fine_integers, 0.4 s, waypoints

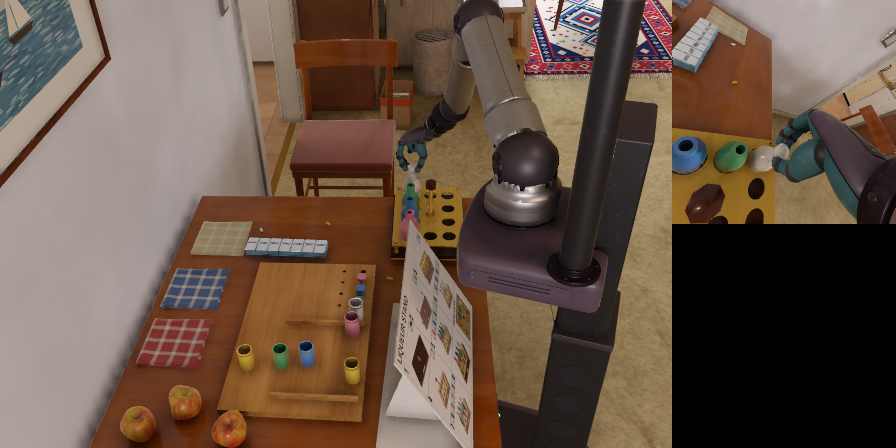R 420 -443 149, 0 0 -100, 99 -14 0, 18, tips 16 30 124, 23 63 125, 6 63 125, -10 43 56, -22 41 51. Base. Camera -72 1106 1200, 34 -72 -61, -92 -38 -7
41971,-44346,14889,23731,20576,20,1832,1572,2987,12432,2319,6319,12505,598,6317,12497,-1032,4260,5617,-2170,4130,5137,0,0,0

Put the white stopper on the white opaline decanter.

42061,-42963,17086,24560,19606,18,3685,1555,2016,12434,2336,7294,12508,599,7272,12516,-1032,4160,6017,-2170,4030,5537,7,2,1
